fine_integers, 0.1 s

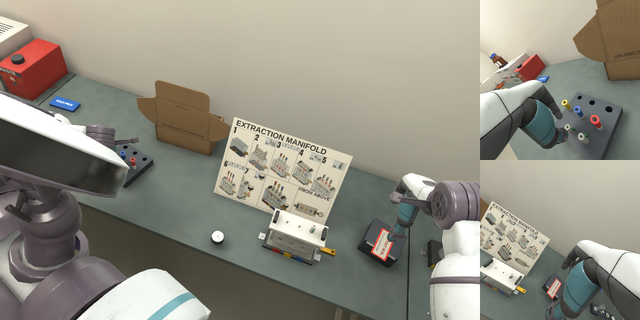R 636 -404 416, 0 0 -100, 95 31 0, 59, tips 22 3 153, 21 113 155, 9 54 93. L 437 459 102, 2 4 -100, -40 -91 -4, 11, tips 21 -36 153, 23 -80 155, 9 -54 93. Camera 39 -313 1063, 56 33 -76, 61 -78 11
63585,-40404,41646,18483,25398,-71,5945,2156,347,15325,2126,11266,15473,863,5400,9261,43737,45866,10193,-30307,6393,-122,1115,2091,-3573,15341,2326,-8023,15465,864,-5432,9281

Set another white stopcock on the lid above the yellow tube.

63593,-40377,41651,18484,25400,-77,5924,2169,329,15328,2124,11260,15472,864,5440,9241,43929,46041,8098,-30320,6277,-134,1073,2106,-3587,15260,2245,-8049,15461,862,-5426,9284
